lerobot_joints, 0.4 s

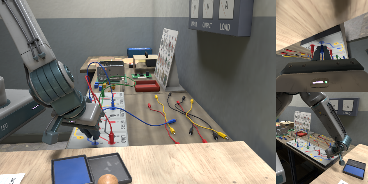R joints 47 40 13 109 35 54 -139, 481 -150 58, 14 62 -77, -98 22 0, 11. Torso joints 534. Base. Camera 695 -800 354, -13 96 -26, 99 14 -1
{"j1.pos": 46.8, "j2.pos": 39.6, "j3.pos": 13.1, "j4.pos": 109.3, "j5.pos": 35.1, "j6.pos": 54.3, "j7.pos": -139.2, "grip.pos": 10, "t1.pos": 534.3, "forward.pos": 0.0, "left.pos": 0.0, "turn_left.pos": 0.0}

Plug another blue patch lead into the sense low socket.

{"j1.pos": 45.7, "j2.pos": 40.8, "j3.pos": 11.8, "j4.pos": 109.2, "j5.pos": 36.2, "j6.pos": 53.7, "j7.pos": -140.6, "grip.pos": 6, "t1.pos": 534.5, "forward.pos": 0.0, "left.pos": 0.0, "turn_left.pos": 0.0}
